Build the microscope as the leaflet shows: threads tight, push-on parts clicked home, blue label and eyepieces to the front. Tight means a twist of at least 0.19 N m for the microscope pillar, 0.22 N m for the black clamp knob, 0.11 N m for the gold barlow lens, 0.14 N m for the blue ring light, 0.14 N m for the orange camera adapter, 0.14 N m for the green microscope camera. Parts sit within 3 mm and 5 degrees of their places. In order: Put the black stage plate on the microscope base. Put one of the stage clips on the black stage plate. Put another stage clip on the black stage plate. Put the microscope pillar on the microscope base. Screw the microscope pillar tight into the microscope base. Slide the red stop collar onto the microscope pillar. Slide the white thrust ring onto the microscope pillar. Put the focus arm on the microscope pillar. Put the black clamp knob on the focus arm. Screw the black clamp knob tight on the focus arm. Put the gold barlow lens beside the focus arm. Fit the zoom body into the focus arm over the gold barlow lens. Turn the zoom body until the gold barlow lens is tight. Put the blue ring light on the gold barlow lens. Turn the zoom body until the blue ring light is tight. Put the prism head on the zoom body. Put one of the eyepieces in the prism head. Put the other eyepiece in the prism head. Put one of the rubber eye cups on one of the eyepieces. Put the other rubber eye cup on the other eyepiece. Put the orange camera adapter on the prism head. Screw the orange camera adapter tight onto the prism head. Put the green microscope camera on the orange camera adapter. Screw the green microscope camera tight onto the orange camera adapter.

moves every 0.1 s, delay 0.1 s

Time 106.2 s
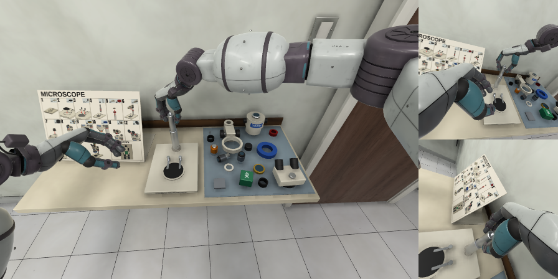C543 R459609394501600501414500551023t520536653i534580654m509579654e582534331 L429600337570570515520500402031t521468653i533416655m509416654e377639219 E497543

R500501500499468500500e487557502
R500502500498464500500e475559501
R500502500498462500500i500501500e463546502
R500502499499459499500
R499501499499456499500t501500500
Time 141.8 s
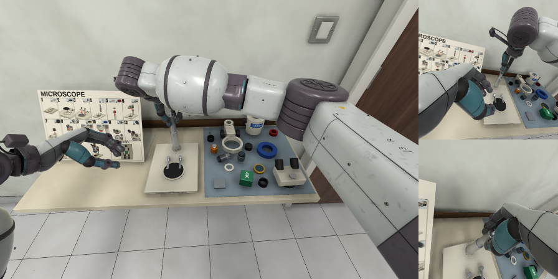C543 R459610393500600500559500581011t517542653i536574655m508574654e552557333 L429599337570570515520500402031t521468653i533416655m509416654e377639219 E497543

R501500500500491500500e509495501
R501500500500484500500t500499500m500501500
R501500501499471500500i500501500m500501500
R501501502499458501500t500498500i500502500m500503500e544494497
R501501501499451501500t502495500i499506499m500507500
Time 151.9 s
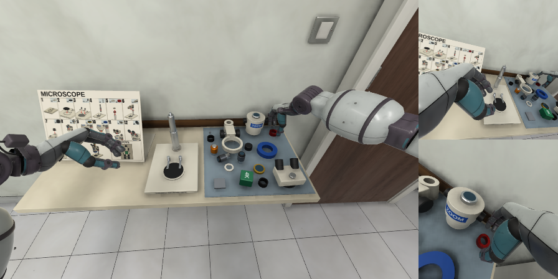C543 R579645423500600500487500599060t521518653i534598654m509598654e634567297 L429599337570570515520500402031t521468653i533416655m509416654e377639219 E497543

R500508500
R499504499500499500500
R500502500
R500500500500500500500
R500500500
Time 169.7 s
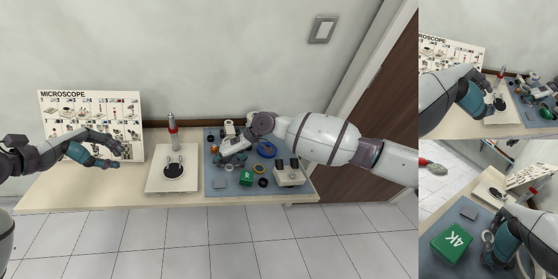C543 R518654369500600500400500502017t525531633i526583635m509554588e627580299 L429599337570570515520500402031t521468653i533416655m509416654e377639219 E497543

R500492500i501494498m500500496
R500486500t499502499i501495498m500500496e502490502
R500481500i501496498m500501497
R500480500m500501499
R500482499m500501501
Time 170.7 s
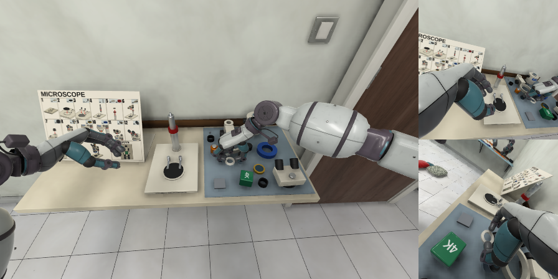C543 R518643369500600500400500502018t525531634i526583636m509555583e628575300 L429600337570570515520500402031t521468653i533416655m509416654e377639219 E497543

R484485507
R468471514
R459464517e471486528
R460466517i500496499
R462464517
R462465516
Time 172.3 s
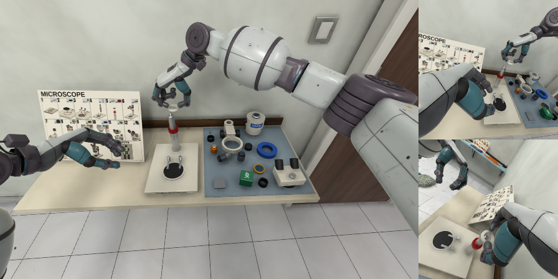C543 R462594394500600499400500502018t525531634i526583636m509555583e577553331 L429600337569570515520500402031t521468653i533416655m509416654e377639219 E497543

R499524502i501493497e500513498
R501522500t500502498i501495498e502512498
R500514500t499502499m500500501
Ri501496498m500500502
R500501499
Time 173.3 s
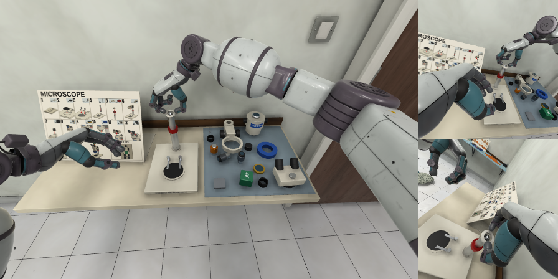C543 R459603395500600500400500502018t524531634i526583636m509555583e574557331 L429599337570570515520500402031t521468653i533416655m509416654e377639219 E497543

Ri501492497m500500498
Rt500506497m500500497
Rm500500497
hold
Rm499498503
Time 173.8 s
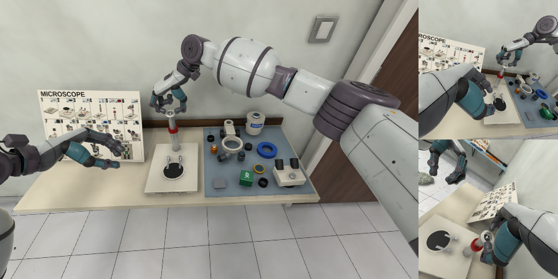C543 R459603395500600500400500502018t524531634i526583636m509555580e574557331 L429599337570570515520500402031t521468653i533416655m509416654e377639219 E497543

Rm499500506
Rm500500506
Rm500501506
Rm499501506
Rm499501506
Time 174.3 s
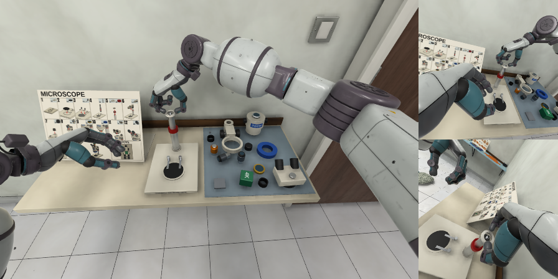C543 R459603395500600500400500502017t524531634i526583636m508555587e574557331 L429599337570570515520500402031t521468653i533416655m509416654e377639219 E497543

Rm499502507
Rm500502507
Rm500502507
Rm500503507
Rm500503507
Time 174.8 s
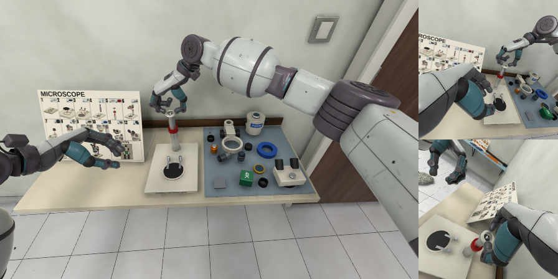C543 R459603395500600500400500502018t524531634i526583636m507557597e574557331 L429599337570570515520500402031t521468653i533416655m509416654e377639219 E497543

Rm500503507
hold
hold
R500501501
R500502501499500501500
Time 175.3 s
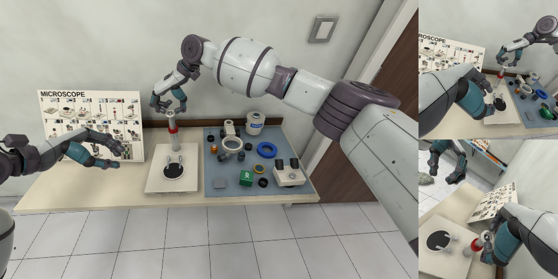C543 R459603395500600500400500502020t524531634i526583636m507560606e574557331 L429599337570570515520500402031t521468653i533416655m509416654e377639219 E497543

R500503500
R500503500
R500503500
R500503500
R500503500
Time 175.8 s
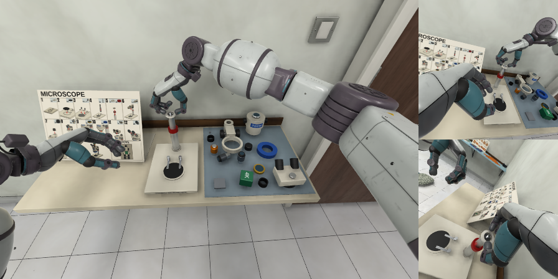C543 R459604395499600499400499502020t524531634i526583636m507560606e574558331 L429599337570570515520500402031t521468653i533416655m509416654e377639219 E497543

R500503500
hold
hold
hold
R500511500
R500522500
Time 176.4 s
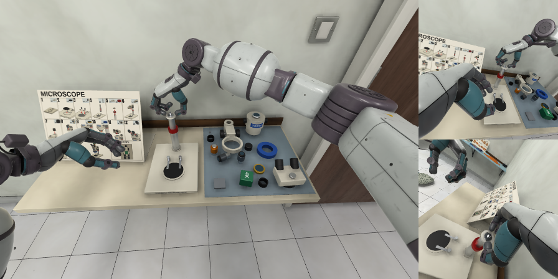C543 R459605395499600499400499502020t524531634i526583636m507560606e574559331 L429599337570570515520500402031t521468653i533416655m509416654e377639219 E497543

R500528500
R500526501e500510498
R500521500m500504507
R500518499m500504507
R500509499m500505507
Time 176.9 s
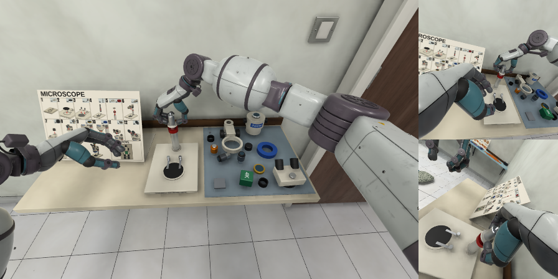C543 R459617395499600499400499502020t524531634i526583636m508561607e574564330 L429599337570570515520500402031t521468653i533416655m509416654e377639219 E497543

R500505499m499505506
Rm499505506
Rm499506506
hold
hold
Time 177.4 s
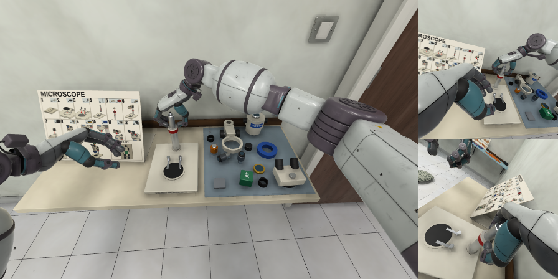C543 R459620395499600499400499502024t524531634i525583636m506569618e574566330 L429599337570570515520500402031t521468653i533416655m509416654e377639219 E497543

Rt497493506i500506499m500507506
Rt493493505i502497502
Rt494493505i503495502m501507506
Rt494493505i503495502m501508505
Ri502495502m500508505
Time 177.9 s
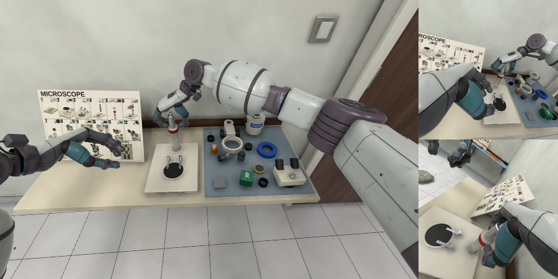C543 R459620395499600499400499502035t519525639i527583637m506578626e574566330 L429599337570570515520500402031t521468653i533416655m509416654e377639219 E497543

R501501500t496496504i502495502m500508505
Rt498497503i502494502m500509504
Rt499498503m500509504
Rt499497502i501494501m500509504
Rt500497502i500494501m500509503
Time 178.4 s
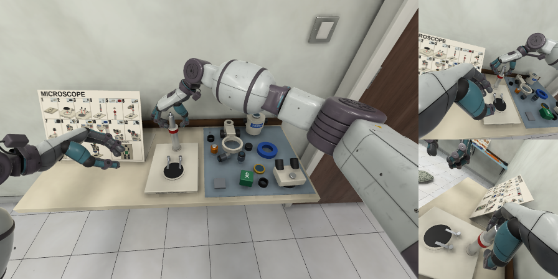C543 R458619395498600499400498502047t514518645i531580641m507592634e573566330 L429599337570570515520500402031t521468653i533416655m509416654e377639219 E497543

Rt499497502i498494501m500507503
Rm500505503
R503504500t500498502i498494501m500503503
R504497501t499497502i498494501m500503503
R504487501t499497502i499494501m500503503
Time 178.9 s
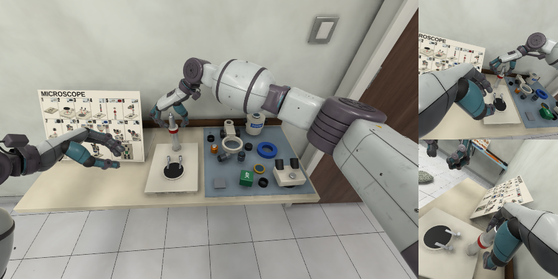C543 R458619395498600499400498502055t513514648i529578643m507602640e573566330 L429599337570570515520500402031t521468653i533416655m509416654e377639219 E497543

R503472501t499496502i501494501m500503503
R502457500t499496501i502494501m500503502e502476504
R501451499i502494501m500503502e502471504
R501454499t500499500i502494500m500503502
R501471500i502497501m500503502
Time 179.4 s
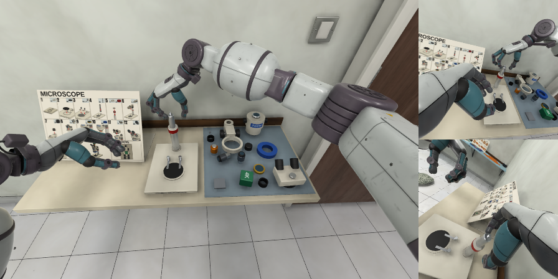C543 R459603395499600499400499502062t511508651i529576648m507607644e574557331 L429599337570570515520500402031t521468653i533416655m509416654e377639219 E497543

R500489501t499498501i500501502m500503502
Rt498498501i499502502m500503502
Rt498498501i499502502m500503502
Ri500502502m500503502
R500499499t499499500i500502502m500503502
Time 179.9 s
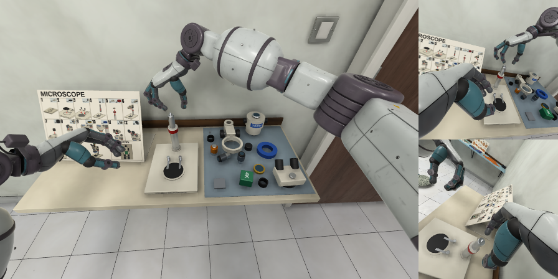C543 R459595395499600499400499502067t509506652i530574650m506612647e574554332 L429600337570570515520500402031t521468653i533416655m509416654e377639219 E497543

Ri500502502m500503502
Ri500502502m500503502
Rt500499500i500504502
Rt503495501i501516504m500503501
Rt507489501i502529504m501506502
Rt511486500i503541500m502507502
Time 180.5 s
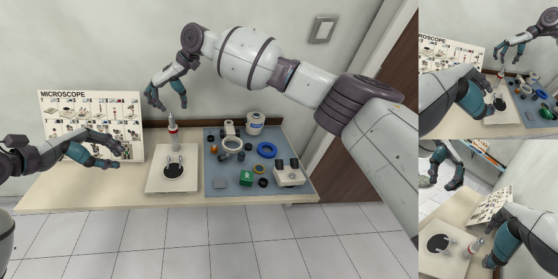C543 R459595395499600499400499502076t509503652i530583655m506618651e574554332 L429600337570570515520500402031t521468653i533416655m509416654e377639219 E497543

Rt510488500i503536497m502507502
Rt506492499m502507502
hold
hold
hold
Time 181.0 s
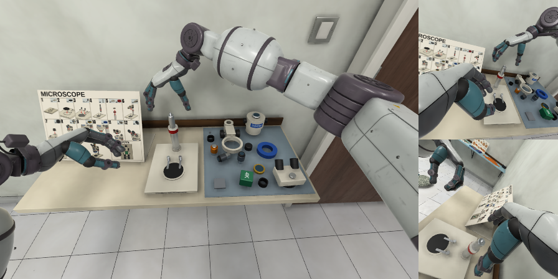C543 R459595395499600499400499502119t521487652i534630654m509630654e574554332 L429600337570570515520500402031t521468653i533416655m509416654e377639219 E497543

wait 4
R521494507t500505501i500496501m500499500
R543489514500499500500i500494501m500495500e525494495
R555488518500498500500t500504501
R554491518500498500500t500502501i500499500m499500500
R552496518i501500500m500498500
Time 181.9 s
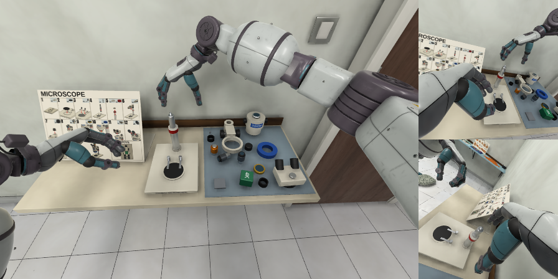C543 R473592400499600500400499501113t521491653i533624655m509626654e582552330 L429599337570570515520500402031t521468653i533416655m509416654e377639219 E497543

R551500517500499499500i501500500e521499494
R549509517500498499500i500499500m500497500e519501493
R547519516e516506494
R542531514499498499500e511513494
R536539512500498499500e509516494
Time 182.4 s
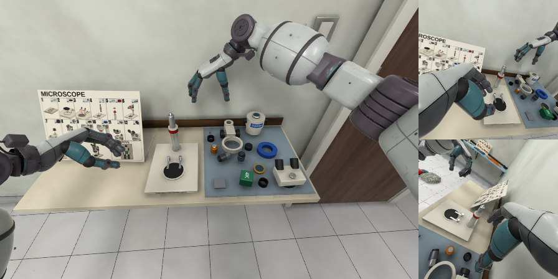C543 R500594409499600500400499498110t522493654i534623655m509624654e594554326 L429599337570570515520500402031t521468653i533416655m509416654e377639219 E497543

R530545511i500501500e506519495
R526548509500499499500e503520495
R524549508500498500500e500520496
R522548508e498519497
R516545506501499499500
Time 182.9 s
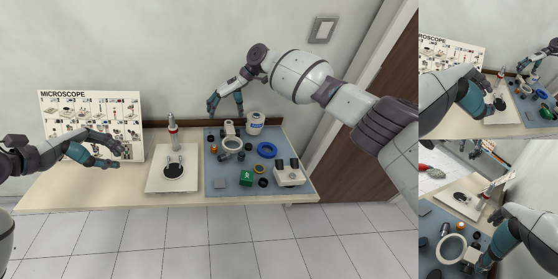C543 R517618415499600499400499495111t522493654i534624655m509624654e596564324 L429599337570570515520500402031t521468653i533416655m509416654e377639219 E497543

R509539503
R504524501
R502509501
hold
hold
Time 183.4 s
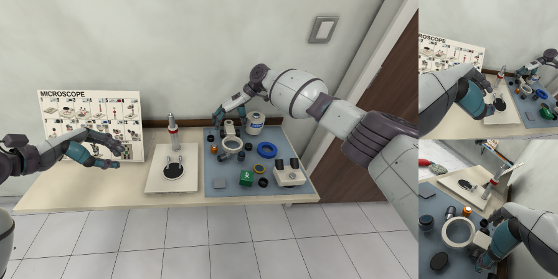C543 R522635417500600500400500494111t522493654i534624655m509624654e594571322 L429599337570570515520500402031t521468653i533416655m509416654e377638219 E497543

hold
hold
R500510499
R500520499
R500525499
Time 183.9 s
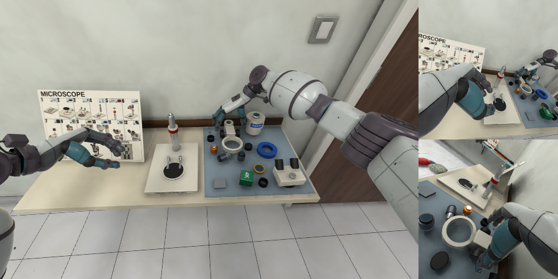C543 R522638416500600500400500494111t522493654i534624655m509624654e594572322 L429599337570570515520500402031t521468653i533416655m509416654e377639219 E497543

R500521500
R500515500
R500508500e498500501
R500503500
R500502500
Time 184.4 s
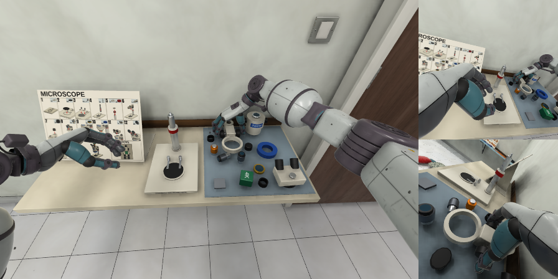C543 R522646416500600500400500494111t522493654i534624655m509624654e592576322 L429599337570570515520500402031t521468653i533416655m509416654e377639219 E497543

hold
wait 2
Rt500502500i500497500m500496500
Rt500503500i500495500m500495500
Rt500503500i500495500m500495500
Rt500503499i500496500m500495500
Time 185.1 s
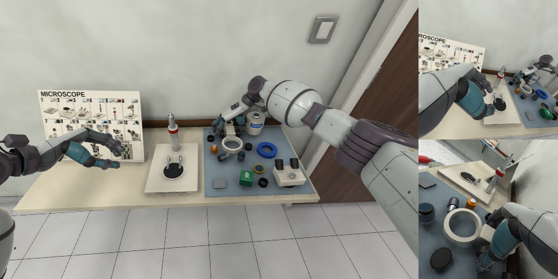C543 R522646416500600500400500494105t522495654i534621655m509621654e592576322 L429600337570570515520500402031t521468653i533416655m509416654e377639219 E497543

Rt500503500i500495500m500495500
Rt500503500m500495500
Rt500505500i500496500m500495500
Rt500504500i500501500m501500500
Rt500499500i500499500m500499500
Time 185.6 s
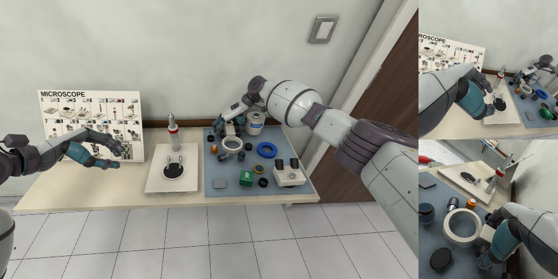C543 R522646416500600500400500494094t522500653i534615655m509614654e592576322 L429600337570570515520500402031t521468653i533416655m509416654e377639219 E497543

Rt500511501i500494501m500493500
Rt500524501i499487501m499486499
Rt501534499i499483500m500482498
hold
Rt501534498i499483500
R500499500
R500498500
R500496500
R500493500
R500484500
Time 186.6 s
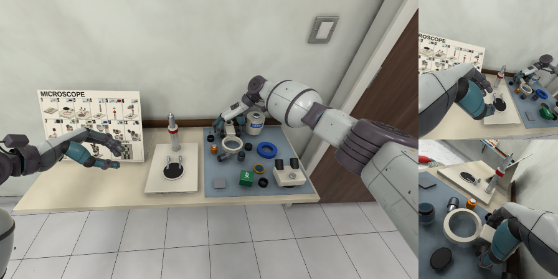C543 R522646416500600500400500494090t522503654i534613655m509613654e592576322 L429600337570570515520500402031t521468653i533416655m509416654e377639219 E497543

R500472500
R500472499
R500482499
R500493499
hold
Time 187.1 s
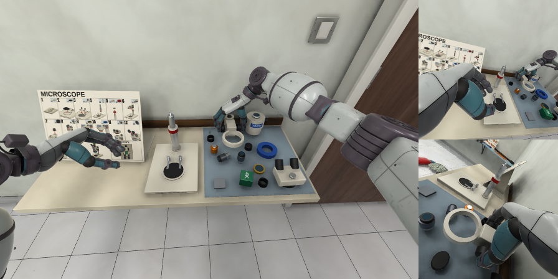C543 R522637416500600501400500494090t521503654i534613655m509613654e594572322 L429600337570570515520500402031t521468653i533416655m509416654e377639219 E497543

hold
R500498500
hold
R496487494
R490469485t502533498e517487497
R486455478e522481496
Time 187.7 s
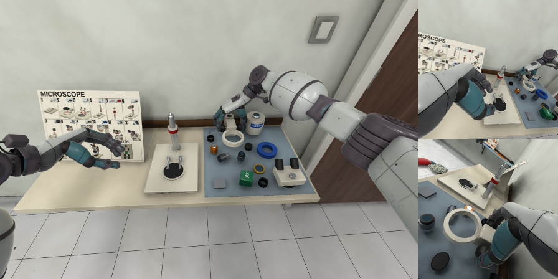C543 R521635415500600500400500494090t521503654i534613655m509613654e595572321 L429600337570570515520500402031t521468653i533416655m509416654e377639219 E497543

R484451474e520481495
R484451474499501500500e516482496
R484452475e514482497
R484453475e511481499
R483453475e509483498
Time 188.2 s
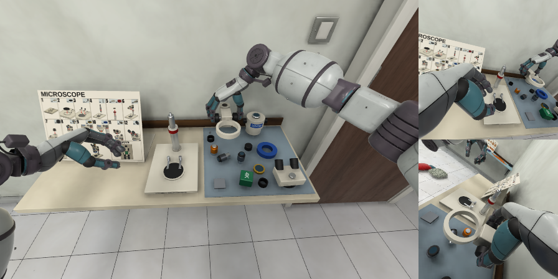C543 R513611403501600501400501495090t522503654i534613655m509613654e605562319 L429600337570570515520500402031t521468653i533416655m509416654e377639219 E497543

R480453475e505482500
R477457473e503481501
R472463472
R465471471
R459481472499501500500
